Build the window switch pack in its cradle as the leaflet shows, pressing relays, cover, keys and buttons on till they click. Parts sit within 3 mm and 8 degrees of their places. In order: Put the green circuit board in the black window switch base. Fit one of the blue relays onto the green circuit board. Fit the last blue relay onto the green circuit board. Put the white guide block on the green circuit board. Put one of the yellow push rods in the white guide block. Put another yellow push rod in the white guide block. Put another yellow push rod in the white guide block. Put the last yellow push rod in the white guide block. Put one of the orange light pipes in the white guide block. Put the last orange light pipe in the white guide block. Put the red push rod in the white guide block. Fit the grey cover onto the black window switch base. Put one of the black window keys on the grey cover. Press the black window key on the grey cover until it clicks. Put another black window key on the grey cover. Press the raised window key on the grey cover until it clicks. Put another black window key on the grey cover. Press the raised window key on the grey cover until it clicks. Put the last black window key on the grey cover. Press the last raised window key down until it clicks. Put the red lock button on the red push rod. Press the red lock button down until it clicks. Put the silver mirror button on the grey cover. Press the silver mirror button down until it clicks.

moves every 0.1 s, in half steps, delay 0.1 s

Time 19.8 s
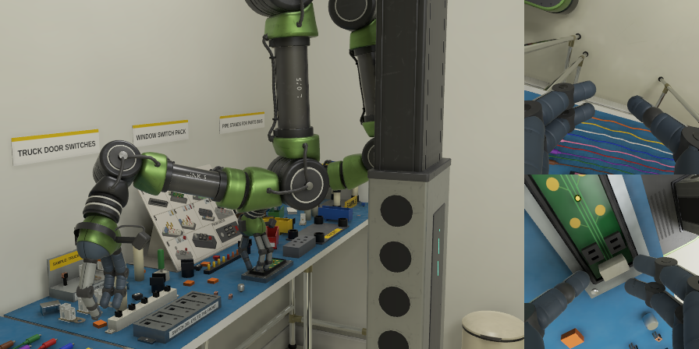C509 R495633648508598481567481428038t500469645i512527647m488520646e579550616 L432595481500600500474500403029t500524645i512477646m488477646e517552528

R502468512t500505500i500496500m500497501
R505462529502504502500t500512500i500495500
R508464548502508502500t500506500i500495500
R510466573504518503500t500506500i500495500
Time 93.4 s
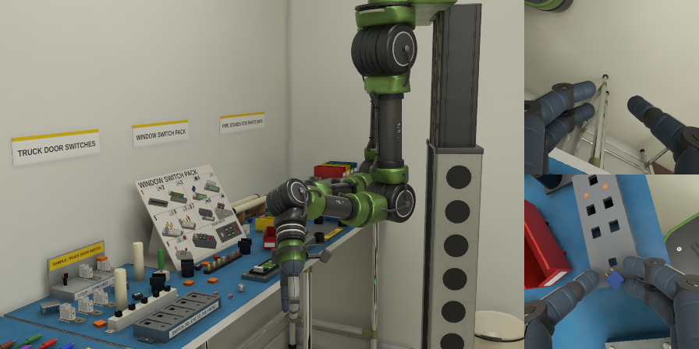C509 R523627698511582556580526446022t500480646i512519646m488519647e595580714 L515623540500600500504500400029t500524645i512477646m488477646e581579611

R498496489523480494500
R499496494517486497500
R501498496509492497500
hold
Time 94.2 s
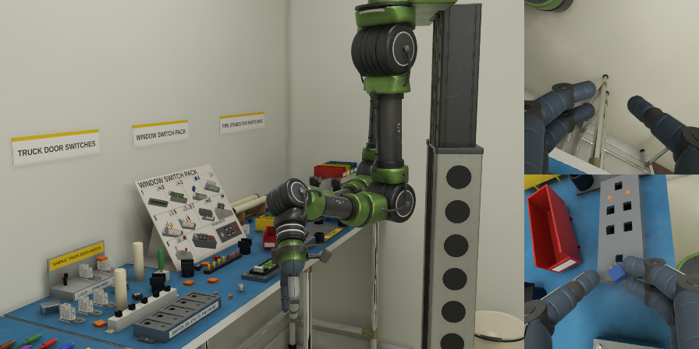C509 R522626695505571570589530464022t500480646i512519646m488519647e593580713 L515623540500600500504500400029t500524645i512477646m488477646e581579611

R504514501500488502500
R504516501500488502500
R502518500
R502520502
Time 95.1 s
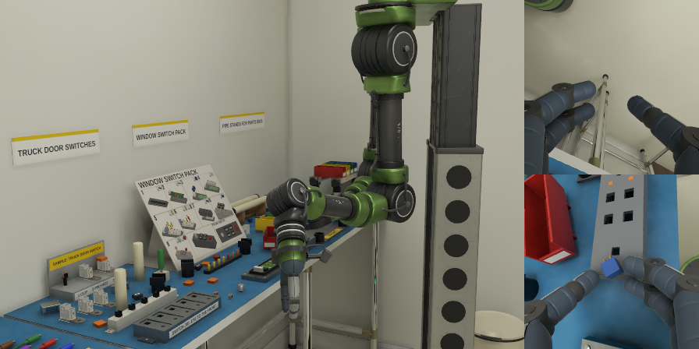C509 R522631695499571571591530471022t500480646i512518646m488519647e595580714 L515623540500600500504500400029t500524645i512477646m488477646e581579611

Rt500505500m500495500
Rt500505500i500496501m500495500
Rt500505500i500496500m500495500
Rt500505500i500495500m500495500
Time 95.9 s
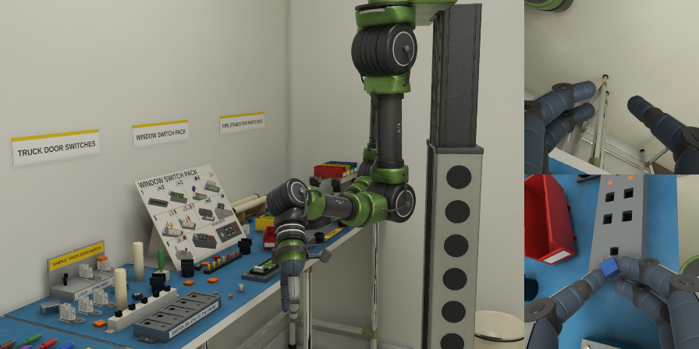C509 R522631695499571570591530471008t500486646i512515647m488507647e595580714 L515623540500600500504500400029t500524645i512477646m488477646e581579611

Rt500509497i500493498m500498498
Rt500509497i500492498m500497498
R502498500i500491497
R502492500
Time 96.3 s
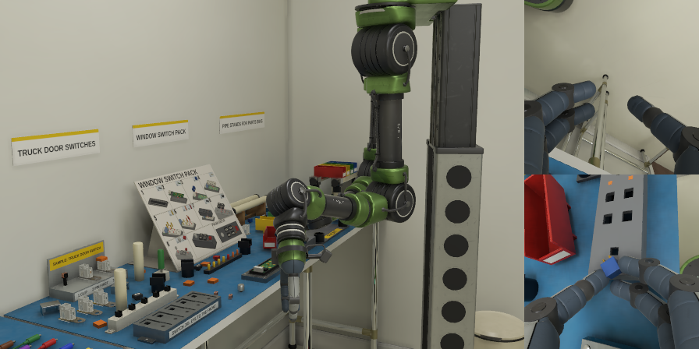C509 R522631695499571570591530471003t500489645i512514647m488505645e595580714 L515623540500600500504500400029t500524645i512477646m488477646e581579611

R502484500t500506498
R502480500
R502480500
R502486500
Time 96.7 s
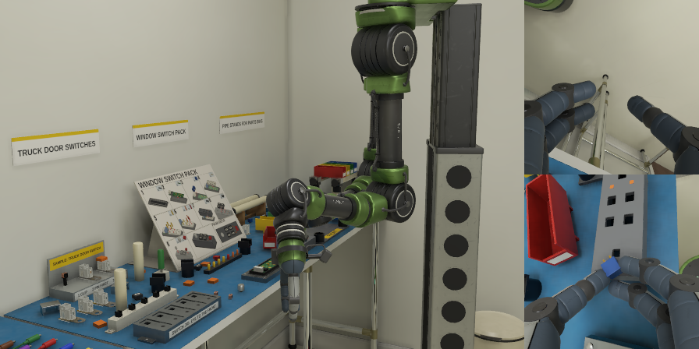C509 R522629695499571570591530471002t500490645i512515647m488504645e595580714 L515623540500600500504500400029t500524645i512477646m488477646e581579611

R502492502
hold
hold
hold
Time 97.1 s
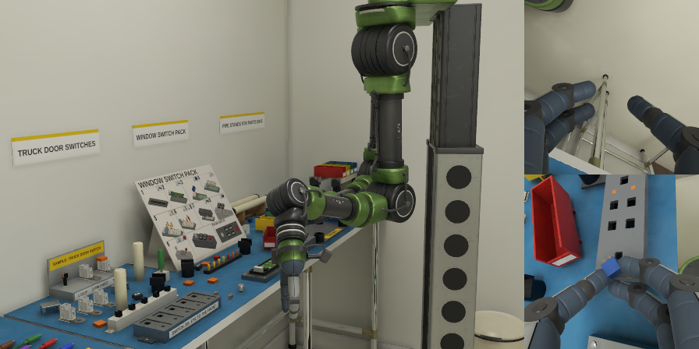C509 R522627695499571570591530471002t500490645i512515647m488503645e595580715 L515623540500600500504500400029t500524645i512477646m488477646e581579611

R490496486494500499500
R477492470484500497500
R458484446474498498500
R446480432466498496500
R436474420460496495500
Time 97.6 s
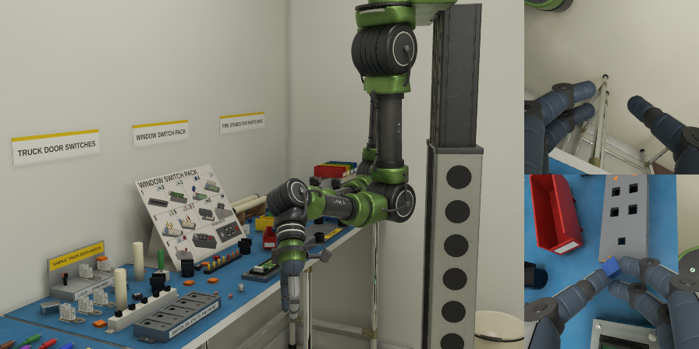C509 R518627691500576565591527469002t500490645i512515647m488504645e593580712 L515623540500600500504500400029t500524645i512477646m488477646e581579611

R433470416456494495500
R433466416456494495500
R433464418456492497500
R434462420456490497500
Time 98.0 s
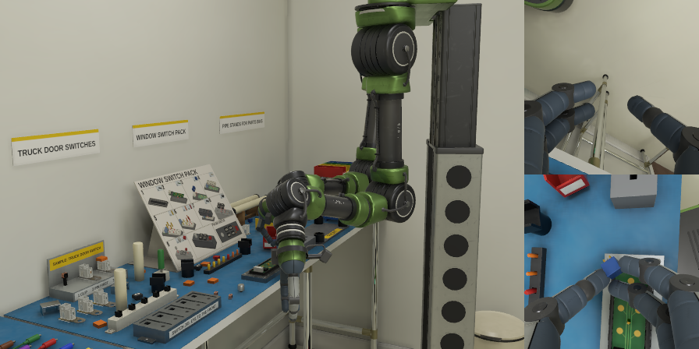C509 R508623677501589546593517466002t500490645i512515647m488503645e585579704 L515623540500600500504500400029t500524645i512477646m488477646e581579611

R436460422456490497500
R437458427456490495500
R441460431458488495500
R444460434458486495500i500489496
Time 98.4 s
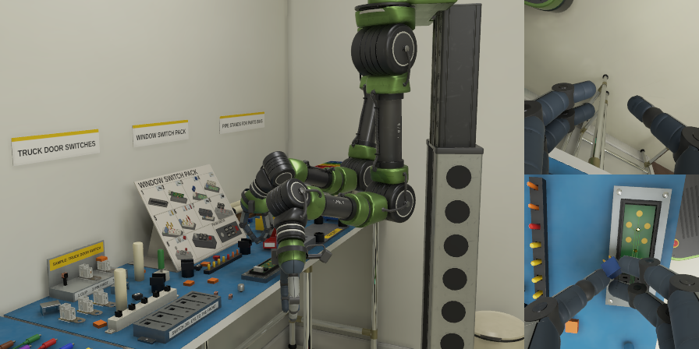C509 R494616660502598518595504469002t500490645i512515647m488503645e576576699 L515623540500600500504500400029t500524645i512477646m488477646e581579611

R447462438458488495500
R451464443456488495500
R456470446456488495500
R462476451457488493500
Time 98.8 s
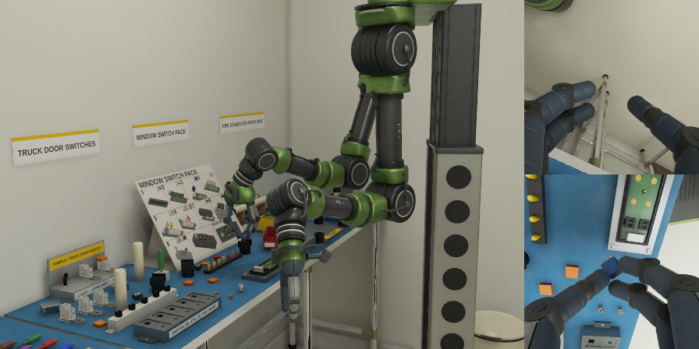C509 R485610649505600496597494476002t500490645i512515647m488503645e567574695 L515623540500600500504500400029t500524645i512477646m488477646e581579611

R467480458459488491500
R473488465460488487500
R479494470460490487500
R486506477460492485500
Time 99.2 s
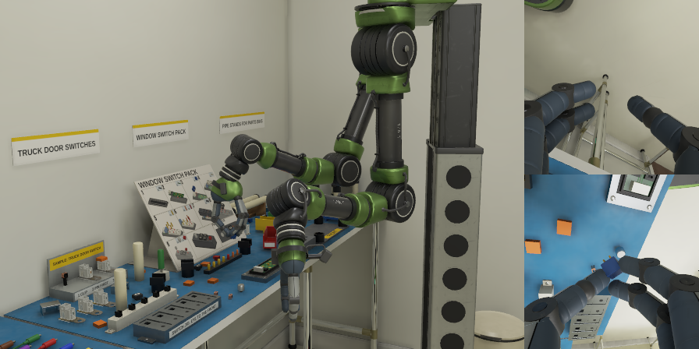C509 R478605639513594468598483487002t500490645i512515647m488503645e561571695 L515623540500600500504500400029t500524645i512477646m488477646e581579611

R493512483460496483500
R502522488461498479500
R507534493463500480500
R508564499468502483500
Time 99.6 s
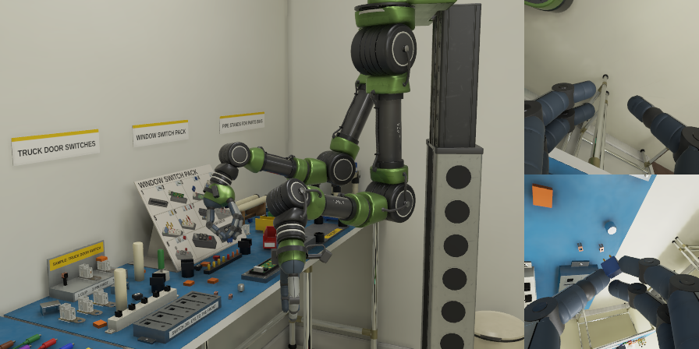C509 R476607634524582447595470497002t500490645i512515647m488503645e558570698 L515623540500600500504500400029t500524645i512477646m488477646e581579611

R506596501478502486500
R506614501
R504612503
R504592503
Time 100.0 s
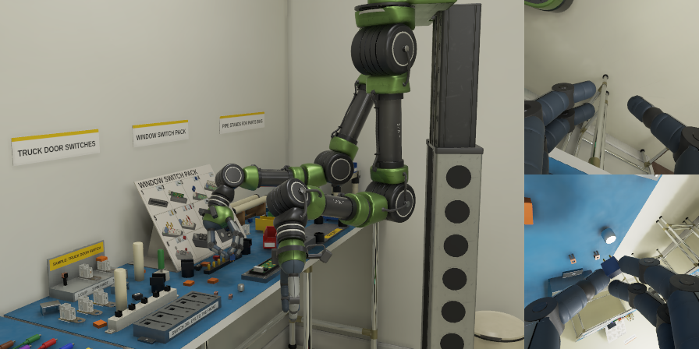C509 R477619634530571436592461501002t500490645i512515647m488503645e557570700 L515623540500600500504500400029t500524645i512477646m488477646e581579611

R504566503
R502536502
hold
hold
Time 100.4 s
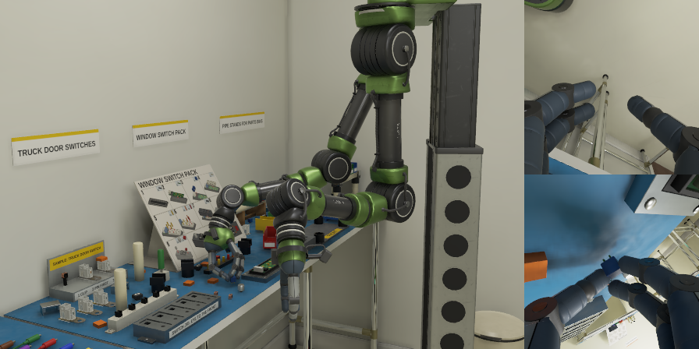C509 R477636634531570435592461502002t500490645i512515647m488503645e555570699 L515623540500600500504500400029t500524645i512477646m488477646e581579611

R502498500
hold
hold
R502502500
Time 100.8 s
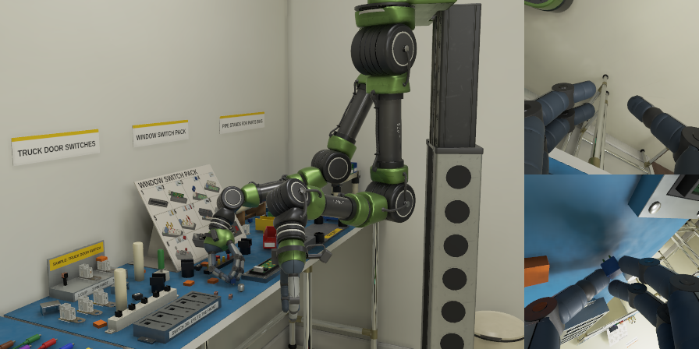C509 R477636634530570436592461501002t500490645i512515647m488503645e555570699 L515623540500600500504500400029t500524645i512477646m488477646e581579611

R502504502t500505498
R502504502
R502504502
hold
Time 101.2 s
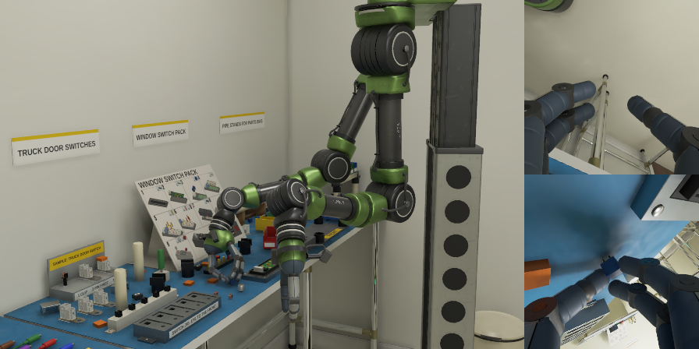C509 R477637634530570435592461501003t500489645i512514647m488503645e555569699 L515623540500600500504500400029t500524645i512477646m488477646e581579611

R504502501
R504504501
hold
R502504502
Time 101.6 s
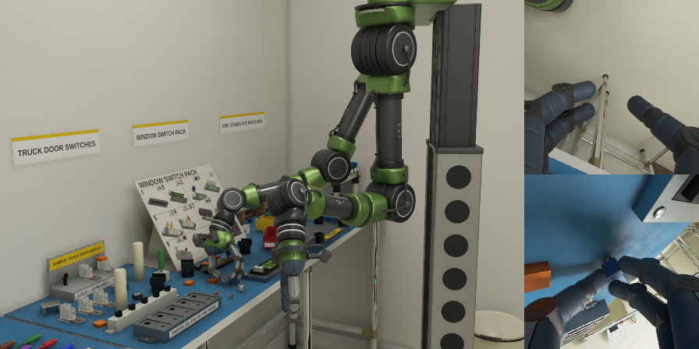C509 R477637634530570435592461501002t500489645i512514647m488503645e555569699 L515623540500600500504500400029t500524645i512477646m488477646e581579611

hold
hold
R504498501
hold
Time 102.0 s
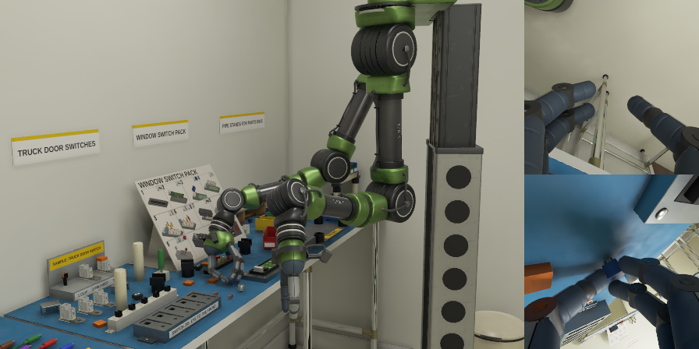C509 R477638634530570435592461501002t500490645i512514647m488503645e554569699 L515623540500600500504500400029t500524645i512477646m488477646e581579611

hold
hold
hold
hold
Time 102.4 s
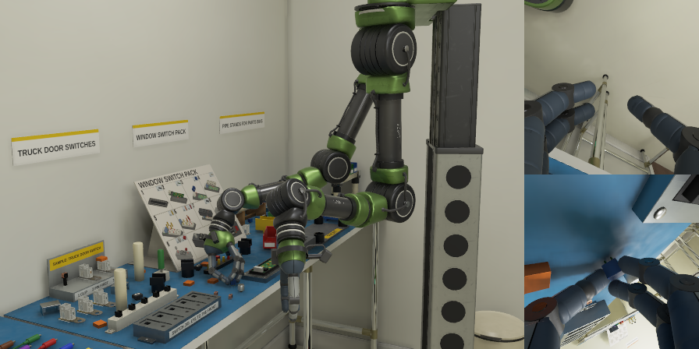C509 R477637634530570436592461501002t500490645i512514647m488503645e555569699 L515623540500600500504500400029t500524645i512477646m488477646e581579611

hold
Rt500503499i500492497
Rt500501500i500497499
Rt500499500i500501500m500501500
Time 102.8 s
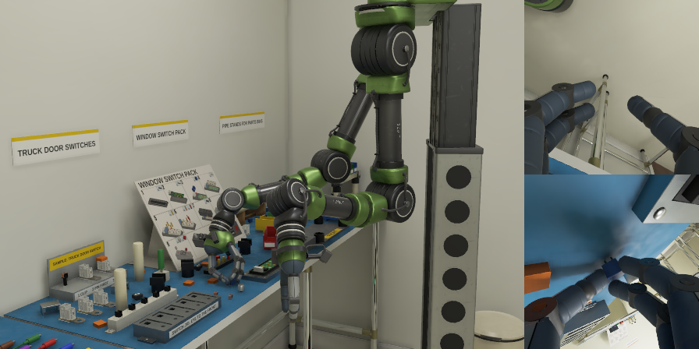C509 R477637634530570436592461501002t500490645i512514647m488503645e555569699 L515623540500600500504500400029t500524645i512477646m488477646e581579611

Rt500498500i500502500m500503500
Rt500497500i500503500m500504500
Rt500496500i500504500m500505501
Rt500493500i500505500m500511502
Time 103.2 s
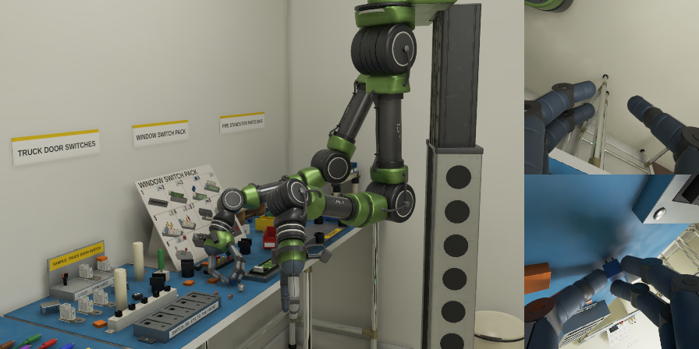C509 R477638634530570436592461501008t500487645i512517647m488506645e555569699 L515623540500600500504500400029t500524645i512477646m488477646e581579611

Ri500502500
Ri500499499m500508501
Rt500497500m500505500
R502496502m500503500
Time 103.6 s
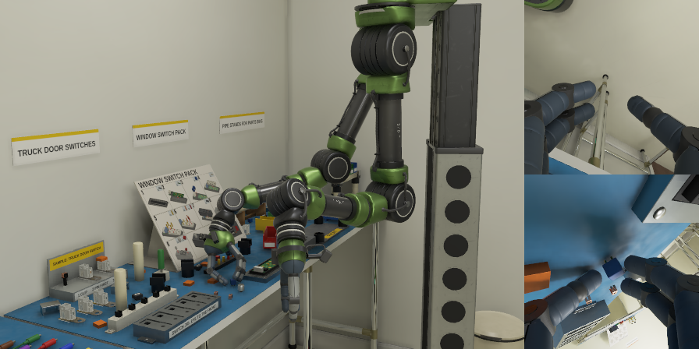C509 R477637634530570436592461501019t500482645i512520647m488516646e555569699 L515623540500600500504500400029t500524645i512477646m488477646e581579611

R502478502i500499500
R504456501498502500500t500498500
R512434492501510496500t500500501
R521422481504518490500
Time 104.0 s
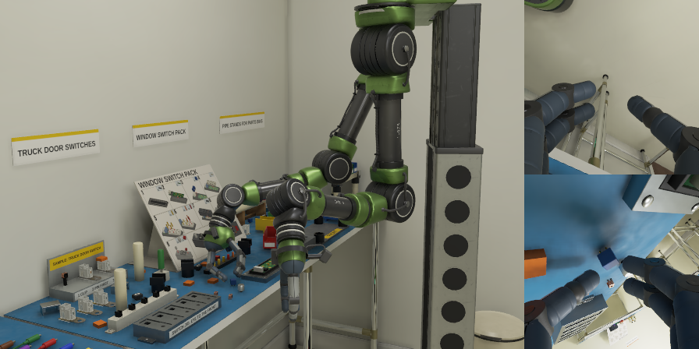C509 R477633634530570435592461501021t500480645i512519647m488518646e556570700 L514623540500600500504500400029t500524645i512477646m488477646e581579611

R526430476507526485500t500501500
R527442474509534483500t500502499i500499500
R524460478509538481500t500501499
R519468481509538483500
